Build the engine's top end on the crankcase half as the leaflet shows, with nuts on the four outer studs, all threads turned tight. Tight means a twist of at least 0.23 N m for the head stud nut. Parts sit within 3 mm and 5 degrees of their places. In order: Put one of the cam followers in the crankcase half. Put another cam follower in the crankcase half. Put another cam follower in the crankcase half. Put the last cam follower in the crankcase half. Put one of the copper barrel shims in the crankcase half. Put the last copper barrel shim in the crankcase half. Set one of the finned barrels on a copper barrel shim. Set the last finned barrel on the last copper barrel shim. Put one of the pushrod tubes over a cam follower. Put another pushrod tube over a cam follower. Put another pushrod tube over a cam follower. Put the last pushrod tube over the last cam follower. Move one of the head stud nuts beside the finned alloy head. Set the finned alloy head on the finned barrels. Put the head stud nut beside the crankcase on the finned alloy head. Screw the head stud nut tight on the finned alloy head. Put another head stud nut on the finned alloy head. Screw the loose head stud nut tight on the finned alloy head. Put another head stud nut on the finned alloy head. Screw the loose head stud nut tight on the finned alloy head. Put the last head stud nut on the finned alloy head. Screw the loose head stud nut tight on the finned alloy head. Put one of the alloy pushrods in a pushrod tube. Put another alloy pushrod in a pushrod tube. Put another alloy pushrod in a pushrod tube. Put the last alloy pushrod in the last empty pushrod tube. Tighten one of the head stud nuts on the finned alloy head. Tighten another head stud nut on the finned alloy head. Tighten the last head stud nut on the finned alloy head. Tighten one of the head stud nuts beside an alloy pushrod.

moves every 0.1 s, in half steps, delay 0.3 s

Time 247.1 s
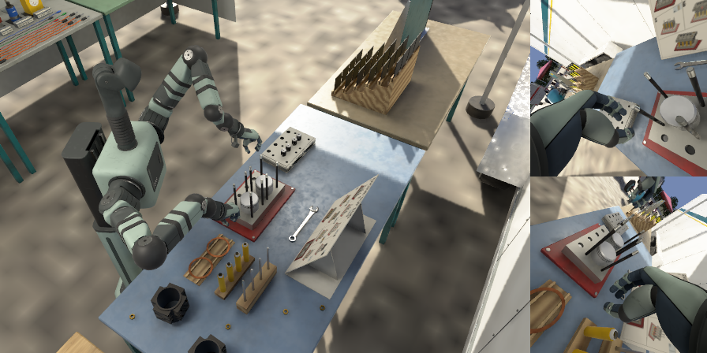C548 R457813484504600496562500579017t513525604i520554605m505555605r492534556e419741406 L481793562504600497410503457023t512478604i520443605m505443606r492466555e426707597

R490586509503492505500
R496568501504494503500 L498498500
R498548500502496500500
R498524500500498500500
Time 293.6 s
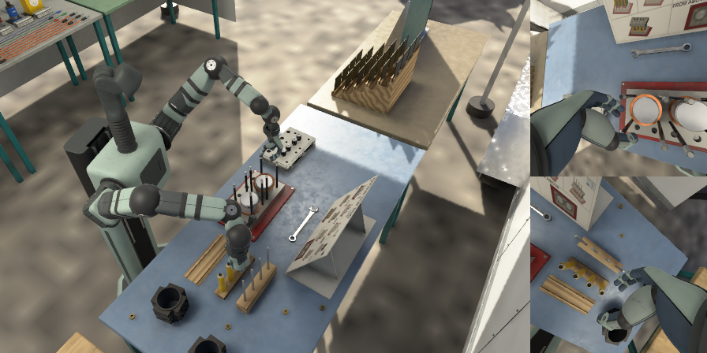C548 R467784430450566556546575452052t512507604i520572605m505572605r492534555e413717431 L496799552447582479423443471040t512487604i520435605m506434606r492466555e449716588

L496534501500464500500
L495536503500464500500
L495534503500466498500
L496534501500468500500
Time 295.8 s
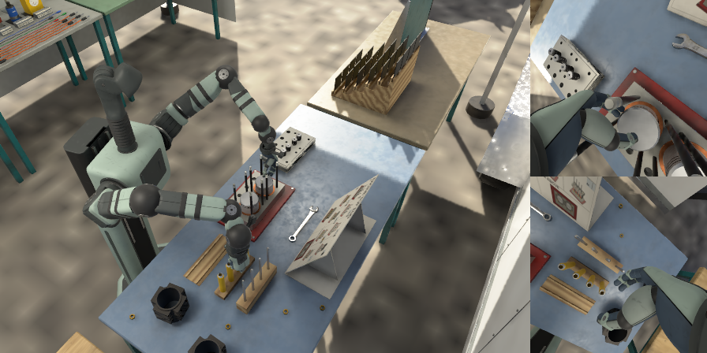C548 R467784430450566556546575452052t512507604i520572605m505572605r492534555e413717431 L496823551468582452454442433040t512487604i520435605m506434606r492466555e457729592

L501504506
L505498509
L503484507e499502504
L499468504
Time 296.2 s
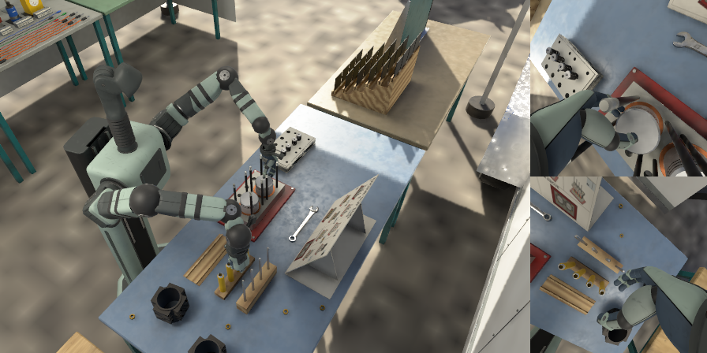C548 R467784430450566556546575452052t512507604i520572605m505572605r492534555e413717431 L496825551468582452454442433040t512487604i520435605m506434606r492466555e457730592

L498460502
L498456500
L498456500
L498460500
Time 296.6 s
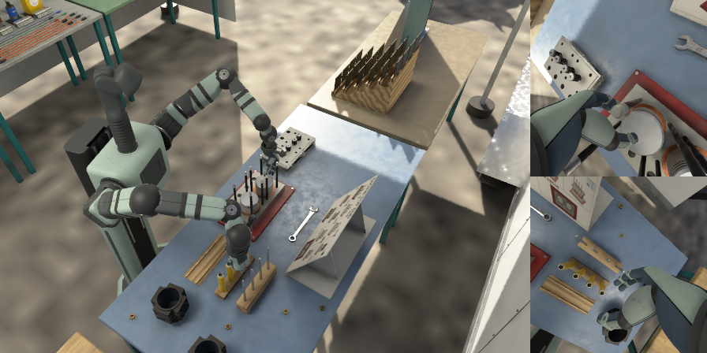C548 R467784430450566556546575452052t512507604i520572605m505572605r492534555e413717431 L497820553468582452454442433040t512487604i520435605m506434606r492466555e455728594

L498476500
hold
hold
hold
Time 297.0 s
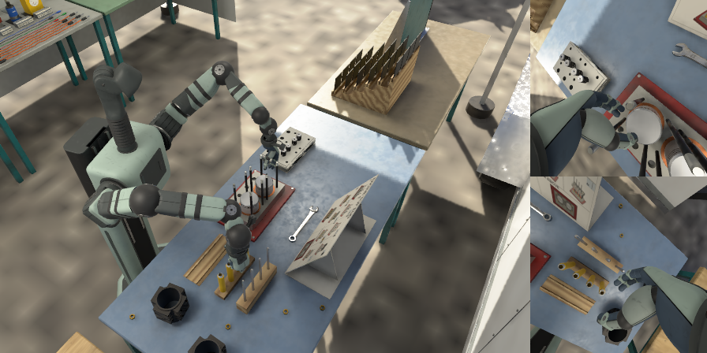C548 R466784430450566556546575452052t512507604i520572605m505572605r492534555e413717431 L497812553468582452453442433040t512487604i520435605m506434606r492466555e453725594

R475512492500494500500 L496474499
R452524486502488500500 L496450499
R429534478502484502500 L494438497
R416542472502480502500 L496434497
R414546471504478503500 L498430498
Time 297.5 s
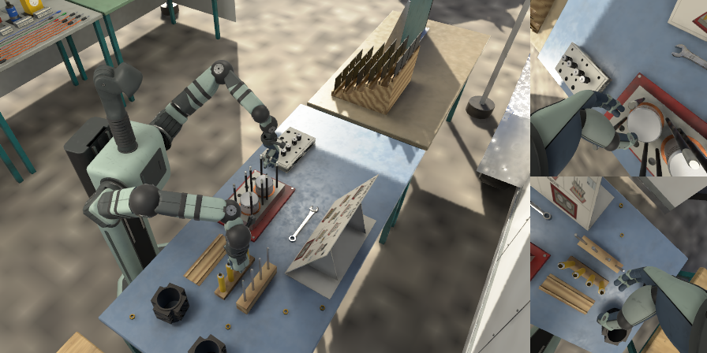C548 R463787429448566554547575454052t512507604i520572605m505572605r492534555e410716427 L497808553468582452454442433040t512487604i520435605m506434606r492466555e451722594

R414548471504476503500 L498430500
R411546473502476502500 L498438500
R411546473501478504500 L498450500
R415544474501478504500 L498472500
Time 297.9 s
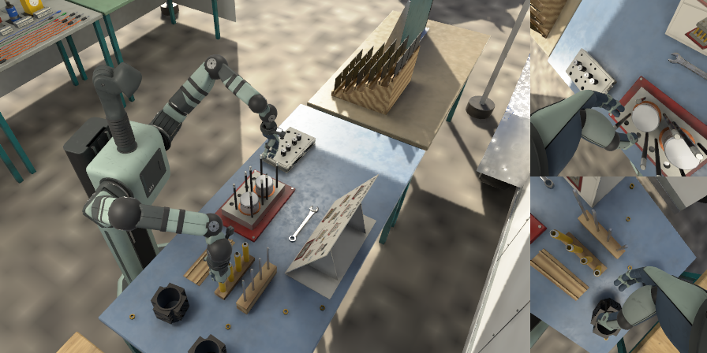C548 R445796423439564547552577463052t512507604i520572605m505572605r492534556e399716415 L497793553468582452453443433040t512487604i520435605m506434606r492466555e447715592

R421540477502480502500 L498492502
R438532482500484502500
R455522488500488502500
R476512496
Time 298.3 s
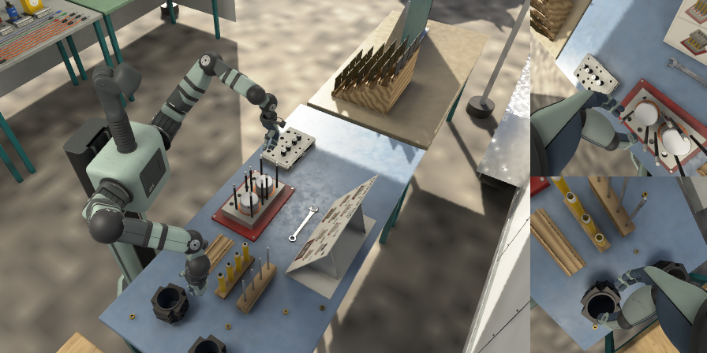C548 R426806417430562536556579474052t512507604i520572605m505572605r492534555e389717408 L497785553468582452453443433040t512487604i520435605m506434606r492466555e445712590

R492502499
hold
hold
hold
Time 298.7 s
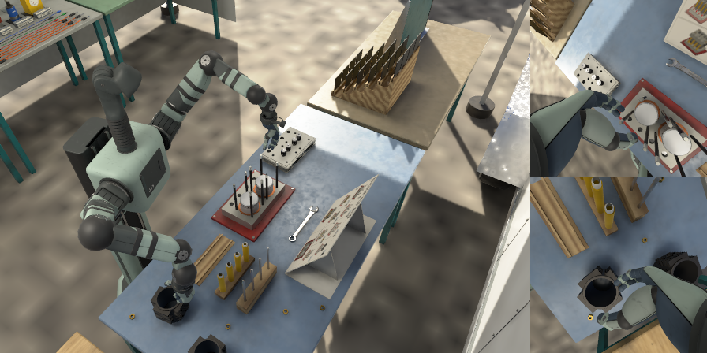C548 R418811414427561531557579478052t512507604i520572605m505572605r492534556e386718406 L497785553468582452453443433040t512487604i520435605m506434606r492466555e445712590

hold
hold
R498498498
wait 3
Ri500501500
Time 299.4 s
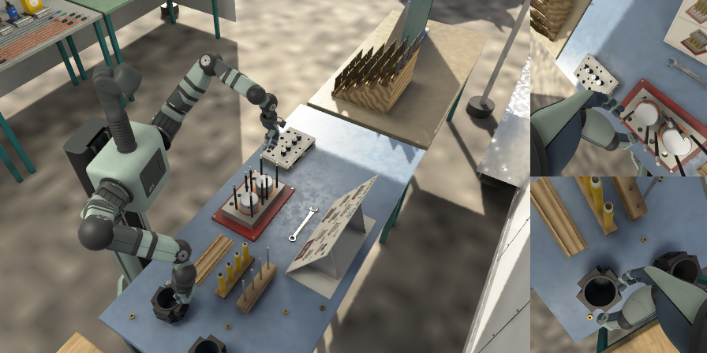C548 R418810414427561531557579478052t512507604i520572605m505572605r492534556e386718406 L497785553468582452453443433040t512487604i520435605m506434606r492466555e445712590

Rt500496501i499505501m500503501r500499504
Rt500489501i498508501m499508501r499502522
Rt500485499i498514499m498514500r498524543
Rt500487498i498512498m498514499r498548542
Rm499510499r499549524
Rr500536504
Rr500517498
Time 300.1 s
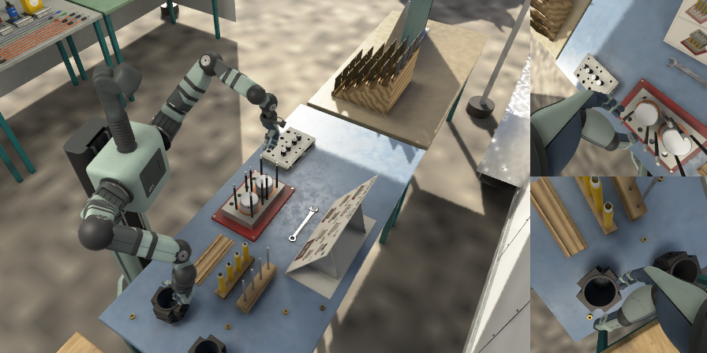C548 R418810414427561531557579478075t512495605i518584606m504582606r490542590e386718406 L497785553468582452453443433040t512487604i520435605m506434606r492466555e445712590

hold
R498506502
R500518502r500501500
R500522502
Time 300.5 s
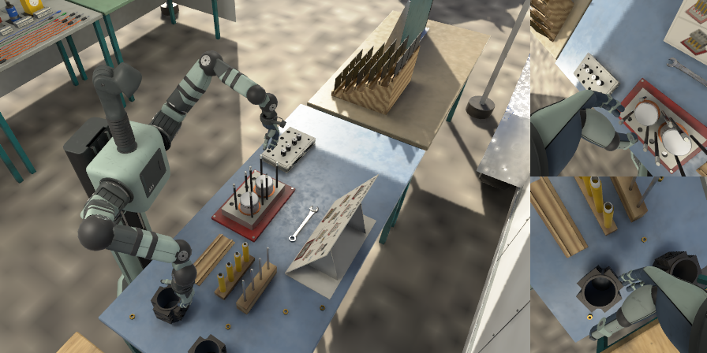C548 R418810414427561531557579478080t512490603i518589604m503589605r490588602e386718406 L497785553468582452453443433040t512487604i520435605m506434606r492466555e445712590

R500520502
R500516502
hold
hold
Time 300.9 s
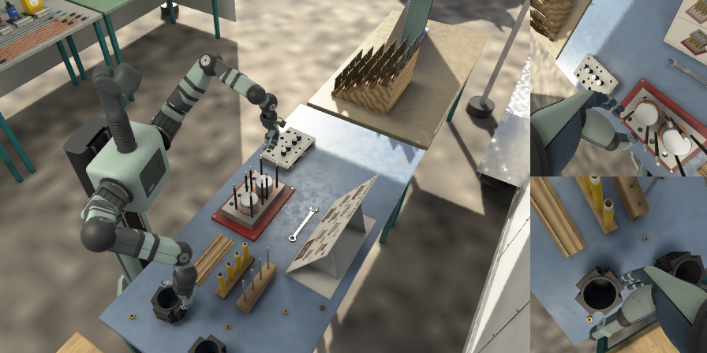C548 R419814414427561531557579478080t512489603i518589604m503589605r490590602e388720405 L497785553468582452453443433040t512487604i520435605m506434606r492466555e445712590

hold
R495518505500498500500e507516493
R495540507
R495552503
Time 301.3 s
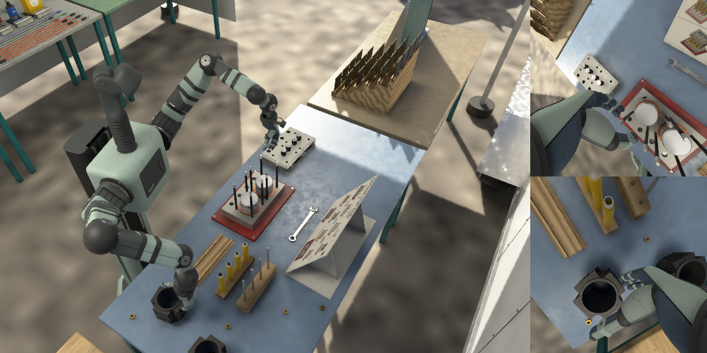C548 R419816414427561531557579478080t512489603i518589604m503589605r490590602e388721405 L497785553468582452453443433040t512487604i520435605m506434606r492466555e445712590

R498556502
R498558502
R498558502
R498550502
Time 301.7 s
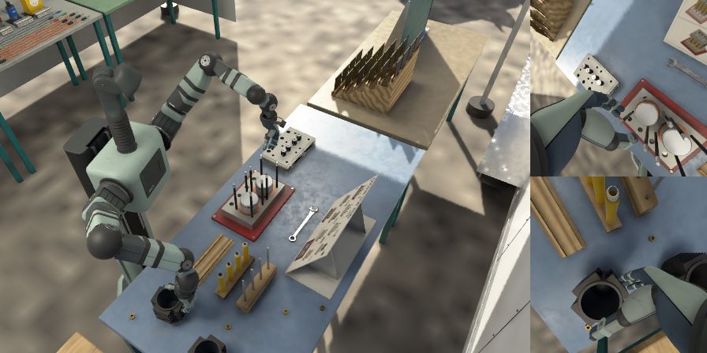C548 R418825415427560531557580479080t512489603i518589604m503589605r490590602e392727403 L497785553468582452453443433040t512487604i520435605m506434606r492466555e445713590

R496540501
R491526503
R487516506
R489506504
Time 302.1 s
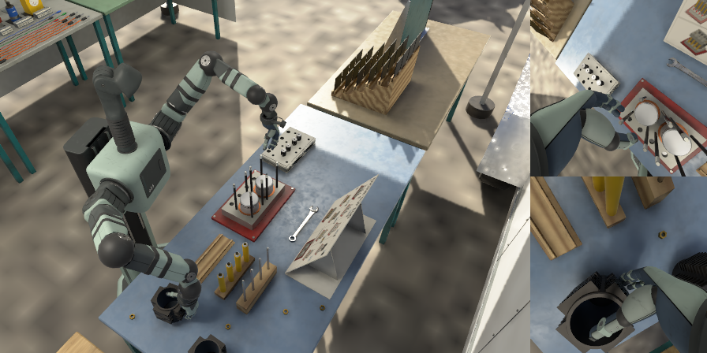C548 R418837415427560531557580479080t512489603i518589604m503589605r490590602e397734402 L497785553468582452453443433040t512487604i520435605m506434606r492466555e445713590

hold
hold
Rt500502501i500496502m500498500r500498500
Rt500505501m500495500r500495500
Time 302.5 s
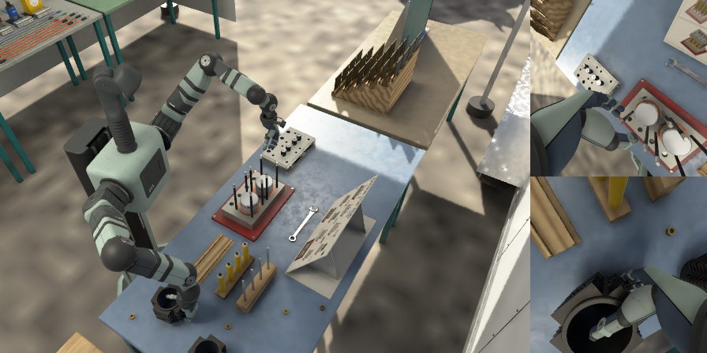C548 R417840416427561531557579478080t512489603i518590604m503589605r490590602e397735401 L497785553468582452453443433040t512487604i520435605m506434606r492466555e445713590

Rt500508501i500497501m500492500r500492500
Rt500510501i500501500m500490500r500490500
Rt501506501i500499500m499500500r499500500
Rt501511503i500492502m500497500r500498501
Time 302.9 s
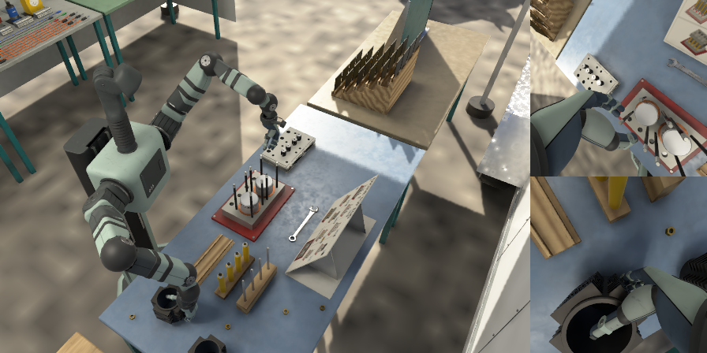C548 R417840416427561531557579478080t512493604i518588605m504585605r490586602e397735401 L497785553468582452454443433040t512487604i520435605m506434606r492466555e445713590

Rt501521503i499483504m500492501r500494501
Rt501528500i499480504m500489501r500494501
hold
Rt501522498i500479502m500488499r500494501
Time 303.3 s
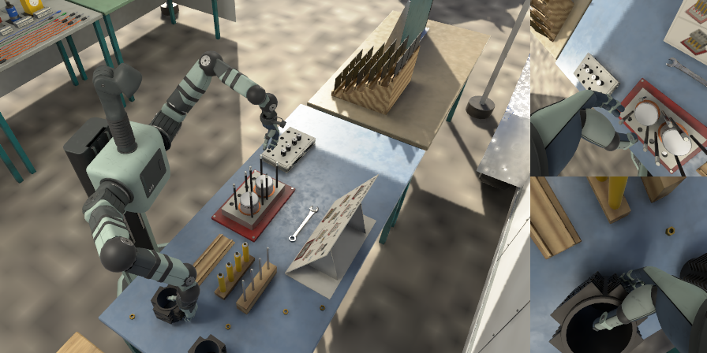C548 R417840416427561531557579479068t513504606i518586605m503584605r489585602e396735401 L497785553468582452453443433040t512487604i520435605m506434606r492466555e445713590

Rt501517498i500477502m500487499r500493501
Ri500477503
Rt500513499
hold
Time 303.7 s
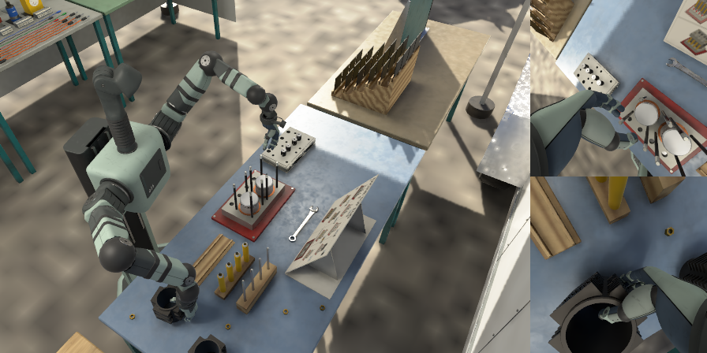C548 R417840416428562531558579479056t513515606i517586605m503583605r489585602e396735400 L497785553468582452453443433040t512487604i520435605m506434606r492466555e445713590

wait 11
R498486502
R496474501
R498466502
R501462504
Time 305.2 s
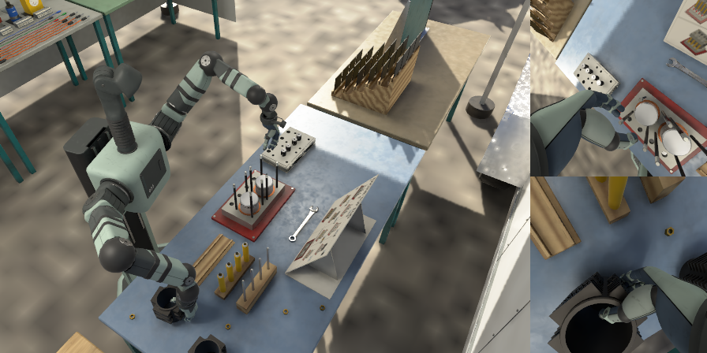C548 R417840416428562531558579478057t513515606i518586605m503583605r489585602e396735400 L497785553468582452453443433040t512487604i520435605m506434606r492466555e445713590

R501462504
R504458501
R504470501
Rt499521499m501485500r501494501
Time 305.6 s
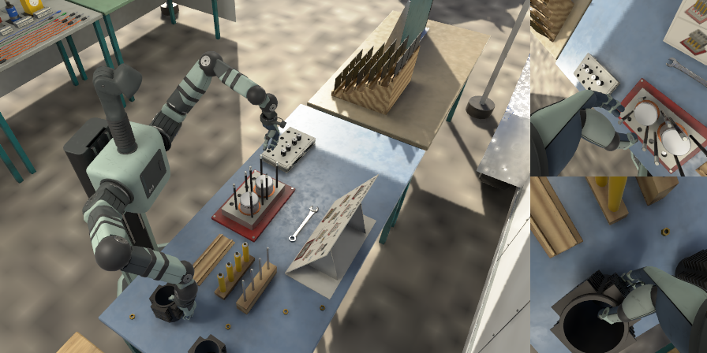C548 R416835416428562531558579478063t514511606i517589604m503585605r489586602e393731401 L497785553468582453453443432040t512487604i520435605m506434606r492466555e445712590

hold
hold
R506492499505500507500
R511494494510498516500
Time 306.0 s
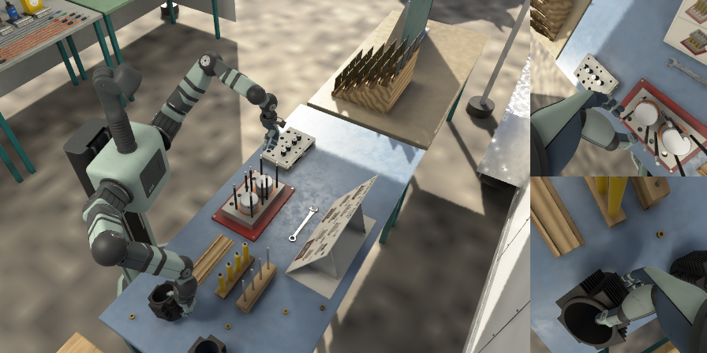C548 R417831416427561531557579478068t514506607i517588604m503585605r489585602e392729402 L497785553468582452453443433040t512487604i520435605m506434606r492466555e445713590

R518496491514498523500t498525498i499476503m501486499r500495501
R520496489518498525500
R522496488520498528500
R520496489518498525500i500479503m500487500
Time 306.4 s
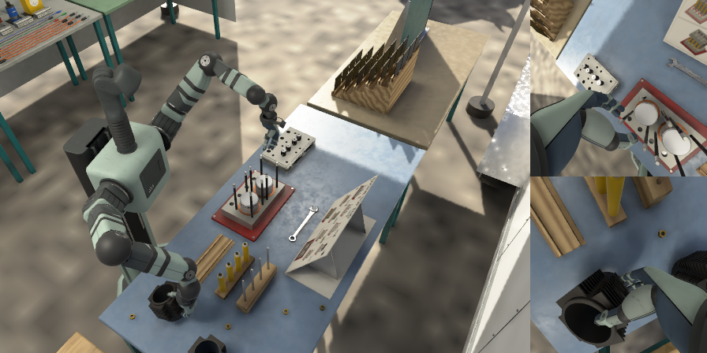C548 R418831414423554533551584483069t514504606i518588605m503585605r490585602e399732404 L497785553468582452453443432040t512487604i520435605m506434606r492466555e445713590

R515496492513498518500
R511498496508500512500t504524497i500482501m500489500
R504496499505500507500
hold
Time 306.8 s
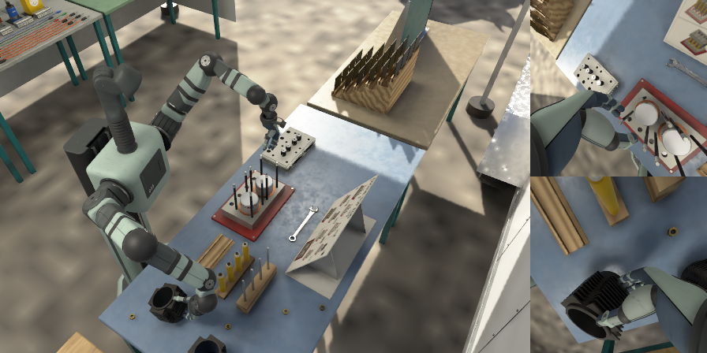C548 R422830412414533538534594496063t511508607i517583606m504583605r490583603e413739411 L497785553468582452453443433040t512487604i520435605m506434606r492466555e445713590

R498496502t501521498i499479502m500486500r500496501
R498496502
hold
hold
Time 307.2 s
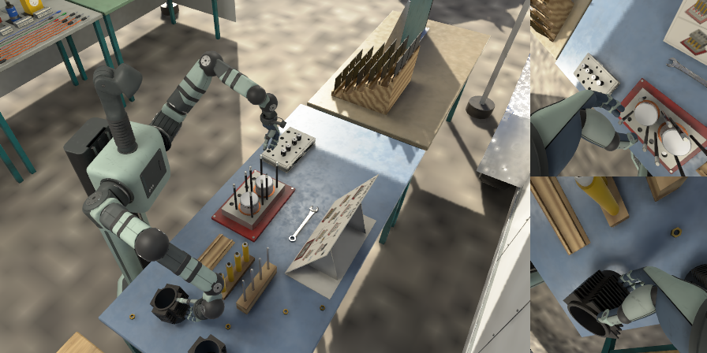C548 R423831411412529539531595499062t513509606i517584605m504584605r490584602e415741413 L497785553468582452453443433040t512487604i520435605m506434606r492466555e445713590

R496504501
R496514501t500522498i500480502m500487500
R495520503
R491522503t499526497i500483501m500491500r500499500
R488526502t499529497i500486501m501494500r500499500
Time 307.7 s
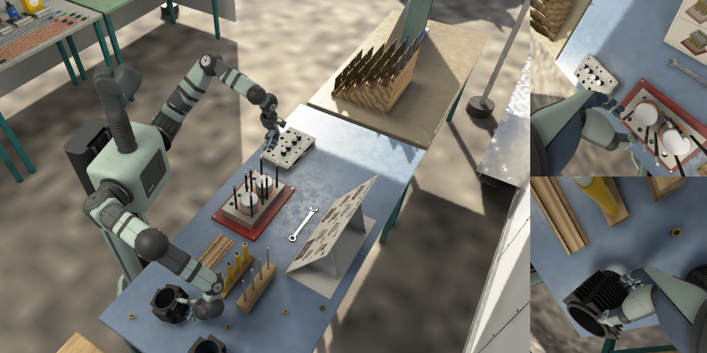C548 R424832411413529539531595499062t512507606i517582606m503582605r489582603e416742413 L497785553468582452453443433040t512487604i520435605m506434606r492466555e445712590

R486528502t499528498i500488501
Rt501530499i500488501m500494500
R484516499t501531499r500499500
Ri500489500
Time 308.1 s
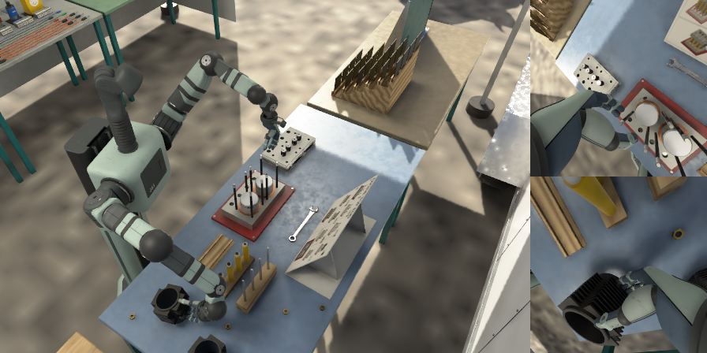C548 R425835412412527540529596499063t513500606i517576607m504577605r490580603e418746413 L497785553468582452454443433040t512487604i520435605m506434606r492466555e445713590

Rm500497500
R484510501t500522500i500492500m500498500
Rt499496500i500506500m500502500
Rt500487499i500510500m500503500r500501500
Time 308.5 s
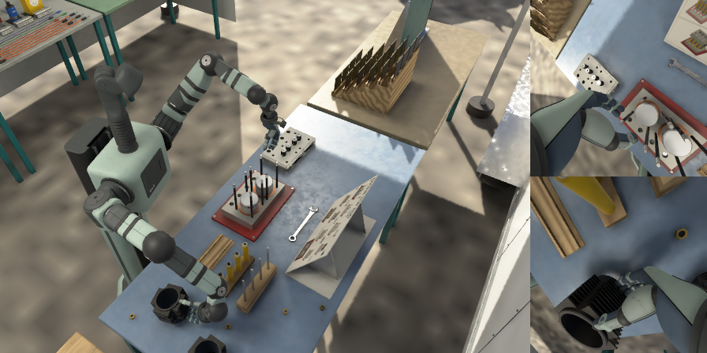C548 R424837412412526539528596499047t514512607i517569608m503573605r490579603e418747413 L497785553468582452454443433040t512487604i520435605m506434606r492466555e445713590

Ri500509500m500503500
Rt499490499i500505500m500503500r500502500
Rt499492499i500503500m500503500r500502500
Rt499493499i500503500m500504500r500504500
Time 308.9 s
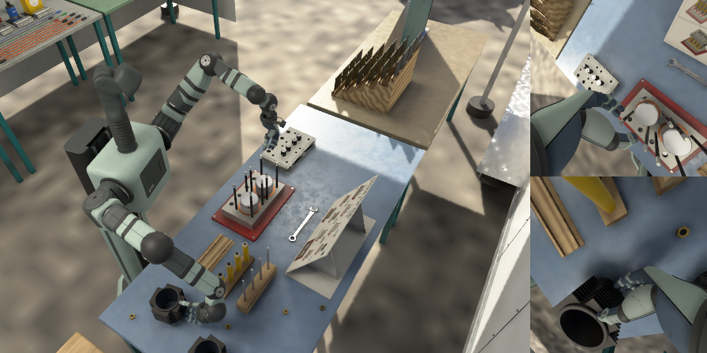C548 R424838412412527539529596499055t515506607i517573607m503574605r490580603e417747413 L497785553468582452454443433040t512487604i520435605m506434606r492466555e445713590

Rt499493498i500506499m500508500r500506500
Ri500508498m500510500r500506499
Ri500508498m500509500
Rt499498499r500502499
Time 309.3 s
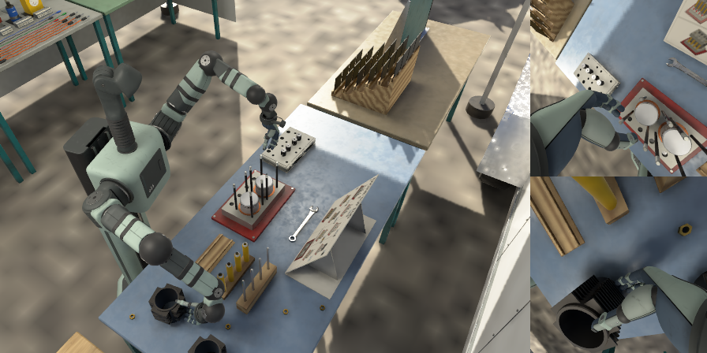C548 R423838412412528539530595499069t514496605i517578607m503578605r489583603e417747412 L497785553468582452453443433040t512487604i520435605m506434606r492466555e445713590

hold
Ri501502500r500501500
Rt500499500
hold
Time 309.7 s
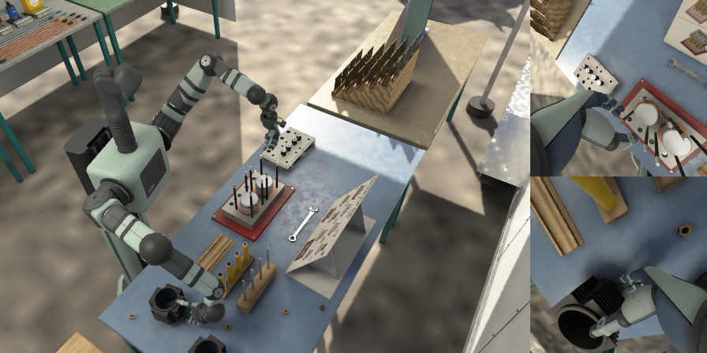C548 R423838412412528539530595499080t513491604i517587605m503588606r489588602e417747412 L497785553468582452453443433040t512487604i520435605m506434606r492466555e445713590

hold
Ri500502499
hold
hold
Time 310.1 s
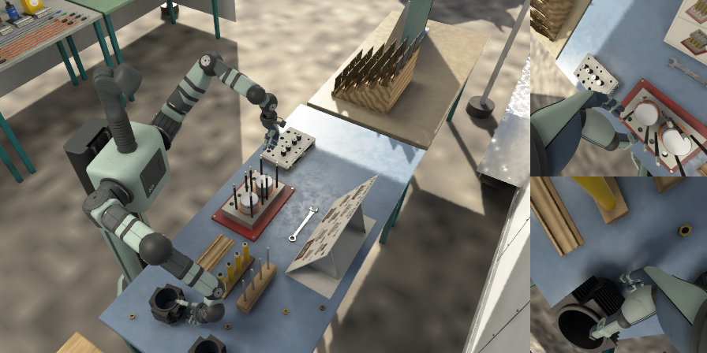C548 R423838412412528539530595499080t513490603i518586605m503588606r489589602e417747412 L497785553468582452453443433040t512487604i520435605m506434606r492466555e445713590

hold
R504494499
R511486496
R511476496
R505466497
R500462500
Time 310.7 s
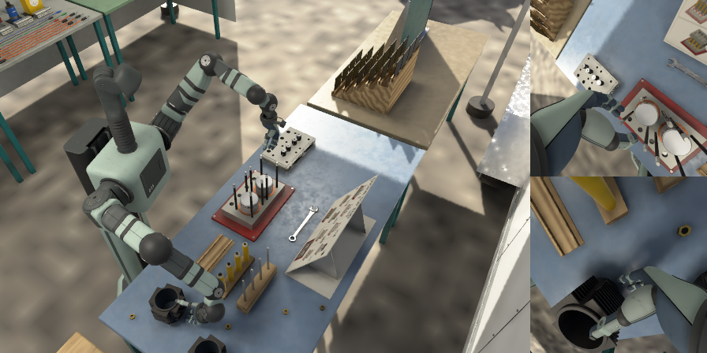C548 R424837411412528539530595499080t513490603i518585606m503588606r489589602e417747413 L497785553468582452453443433040t512487604i520435605m506434606r492466555e445713590

R498466502
R498480500
R498492500
hold
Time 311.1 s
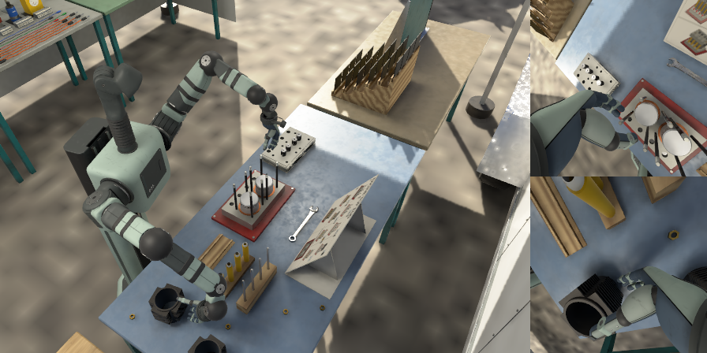C548 R425830411412528539530595499080t513490603i518585606m503588605r489589602e417742414 L497785553468582452453443433040t512487604i520435605m506434606r492466555e445713590

hold
R489500502495500493500
R481500507490500486500e461478469
R474498510485500479500
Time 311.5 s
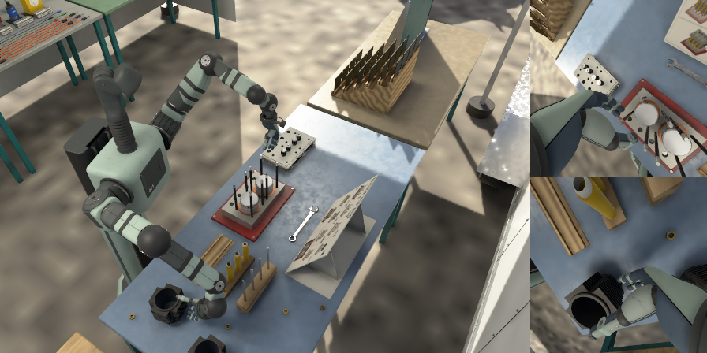C548 R426828411412528539530595499080t513490603i518585606m503588605r489589602e417741415 L497785553468582452453443433040t512487604i520435605m506434606r492466555e445713590

R470498509482502475500
R470498511480502472500
R472502512482500475500
R478516511487500480500
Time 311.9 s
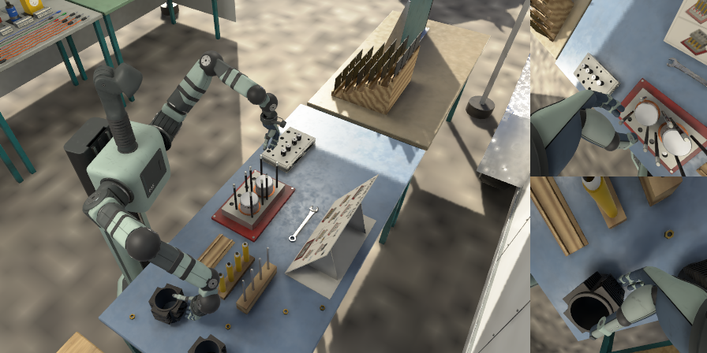C548 R422829412417542536541591491080t513490603i518585606m503588605r489589602e404734406 L497785553468582452453443433040t512487604i520435605m506434606r492466555e445712590

R485530508492500487500
R491538505495500495500
R491540503i500504499
R487530504
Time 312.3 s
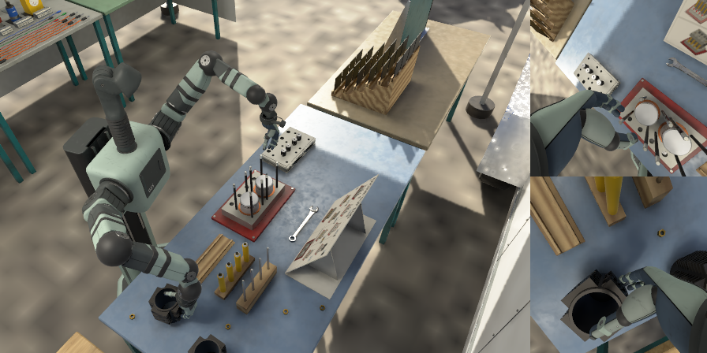C548 R417832414426560531556580480080t513490603i518585606m503588605r489589602e393732401 L497785553468582452453443433040t512487604i520435605m506434606r492466555e445713590

R485518506i500503499
R487506506i500502499
R493500503
Ri500499500
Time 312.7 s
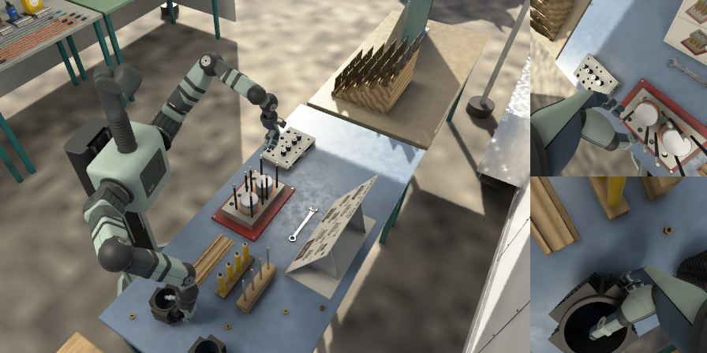C548 R415840415426561530557579479080t513490603i518589604m503589605r489589602e395735400 L497785553468582452454443433040t512487604i520435605m506434606r492466555e445713590

Rt500501501m500499500r500499500
Rt500504501m500495500r500496500
Rt500508501m500492500r500492500
Rt500510501m500490500r500490500
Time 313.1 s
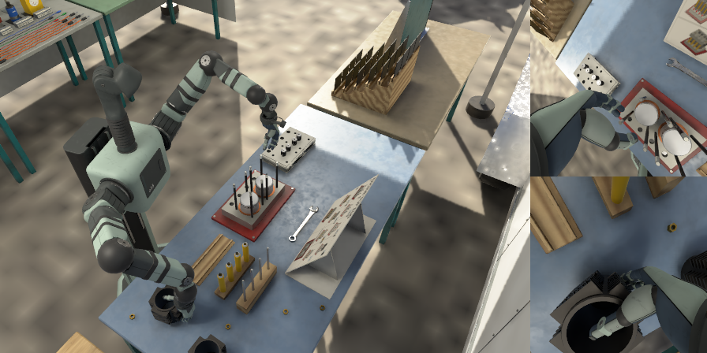C548 R415840415427561530557579479080t513490604i518590604m503589605r489589602e395735400 L497785553468582452453443433040t512487604i520435605m506434606r492466555e445713590

Rt500505501i500499501m500501500r500501500
Rt501511503i500492502m500498500r500498501
Rt501523504i499485504m500493500r500495501
Rt501530502i499479504m500488500r501493501
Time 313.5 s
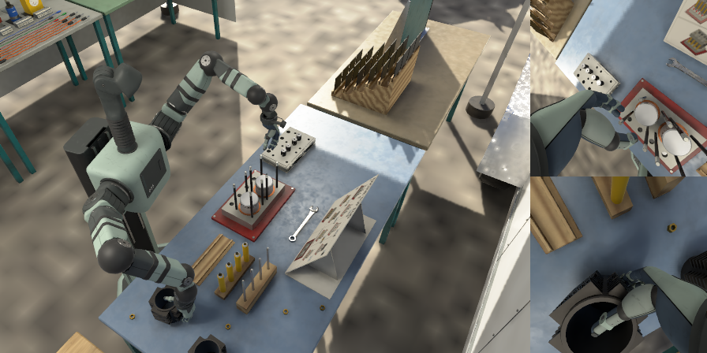C548 R415840415427561530558579479080t512493603i518590604m503584605r489586602e395735400 L497785553468582452453443433040t512487604i520435605m506434606r492466555e445712590

Rt501526501i499479504m500488500r501492501
Rm500488500
Rr500492501
Rt499513499r500492501
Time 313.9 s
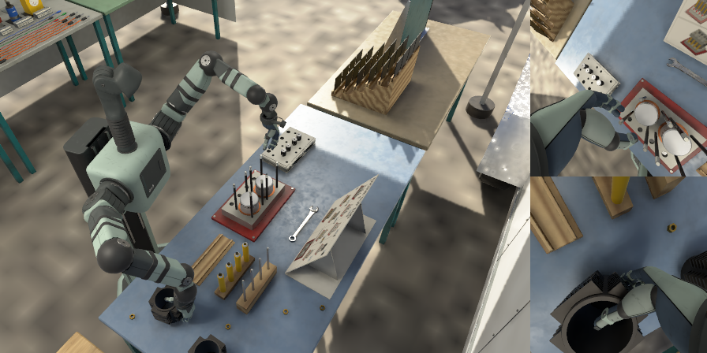C548 R414840415427562530558579479066t513508607i517588604m503584605r489586602e394735399 L497785553468582452453443433040t512487604i520435605m506434606r492466555e445713590

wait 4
Rt499511499r501491501
hold
hold
hold
R496494501
R496490501
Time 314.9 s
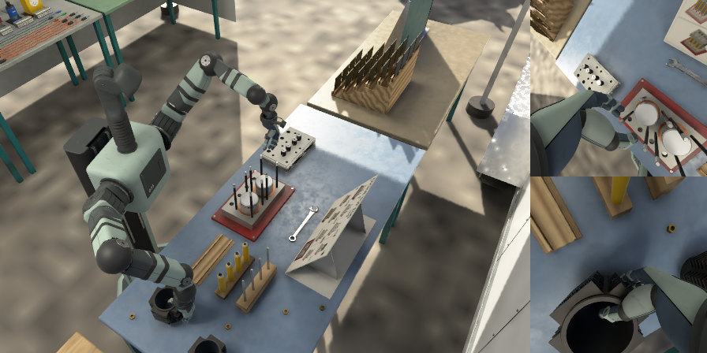C548 R415840415427562529559578479057t513515607i517587605m503583605r489585602e394735399 L497785553468582452453443433040t512487604i520435605m506434606r492466555e445713590

hold
hold
hold
Rt498510499i501480503
hold
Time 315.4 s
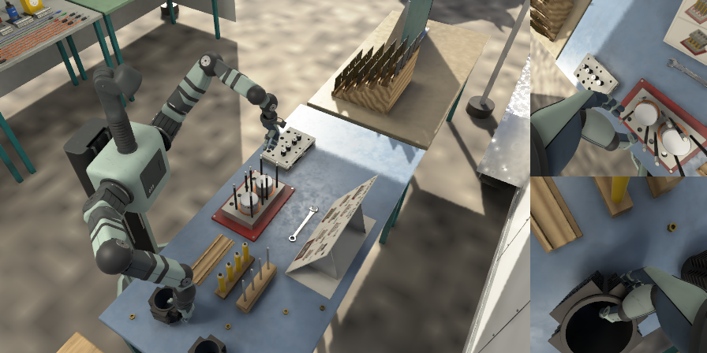C548 R414840415427562530558579479057t513515607i517587605m503583605r489585602e394735399 L497785553468582453453443432040t512487604i520435605m506434606r492466555e445712590

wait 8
Rt499510500m501489501r500490502
hold
hold
Ri500481504r501491501
hold
hold
Rt500509499i500485503m500491500r500493501
R498492502t500503500i500495502m500497500r500498500
